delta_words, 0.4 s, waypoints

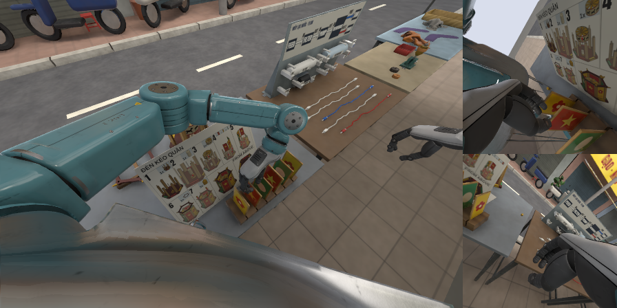R 540 410 282, 1 100 3, -36 -2 93, 21, tips 15 29 124, 24 65 125, 6 65 125. L 69 452 192, 13 97 -18, 81 0 59, 19, tips 15 -30 124, 23 -64 126, 7 -64 125. Base. Head 15 56. Camera 648, 0 83 56, 100 0 0

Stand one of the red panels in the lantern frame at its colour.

R right 0 open 1t500500500i500500500m500500500 L right 5 down 27 away 1 tipnear 1 tipleft 1 close 19t501490497i499506498m500505499 B500500500 E499500
